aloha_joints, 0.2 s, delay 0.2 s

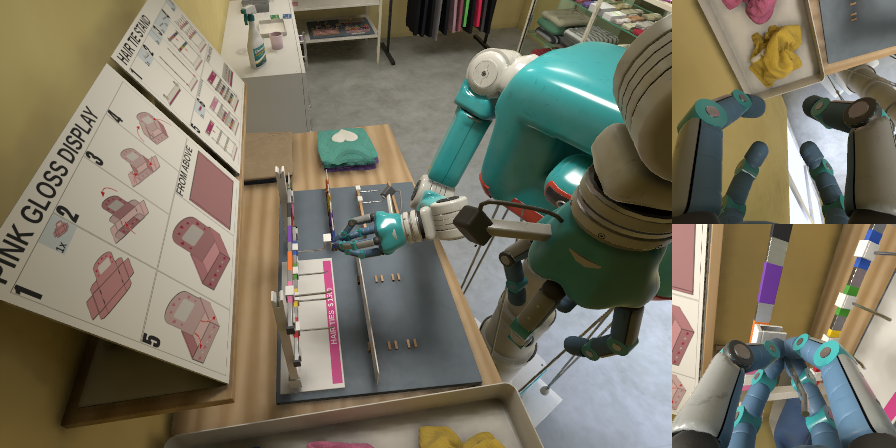R joints 20 5 -34 119 -54 -100 -101, 474 -226 292, 76 -56 -32, 5 55 -83, 0, tips 0 -7 123, 7 0 123, 0 7 123, -7 0 123. L joints 114 41 -75 62 -67 109 -40, 502 142 552, 0 0 -100, 0 -100 0, 42, tips 0 28 123, 28 0 123, 0 -28 123, -28 0 123. Torso joints 566. Base. Camera 750 185 861, -37 -58 -72, -82 57 -3
[1.992, 0.709, -1.307, 1.084, -1.175, 1.900, -0.698, 0.33, 0.000, 0.028, 0.123, 0.028, 0.000, 0.123, 0.000, -0.028, 0.123, -0.028, 0.000, 0.123, 0.344, 0.085, -0.598, 2.079, -0.939, -1.738, -1.757, 0.00, 0.000, -0.007, 0.123, 0.007, 0.000, 0.123, 0.000, 0.007, 0.123, -0.007, 0.000, 0.123, 0.566, 0.000, 0.000, 0.000]

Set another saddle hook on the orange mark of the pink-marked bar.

[1.992, 0.709, -1.307, 1.084, -1.174, 1.900, -0.698, 0.33, 0.000, 0.028, 0.123, 0.029, 0.000, 0.123, 0.000, -0.029, 0.123, -0.029, 0.000, 0.123, 0.513, 0.066, -0.498, 1.867, -0.863, -1.669, -1.763, 0.00, 0.000, -0.001, 0.120, -0.002, -0.001, 0.118, 0.001, -0.001, 0.119, 0.000, -0.001, 0.120, 0.566, 0.000, 0.000, 0.000]
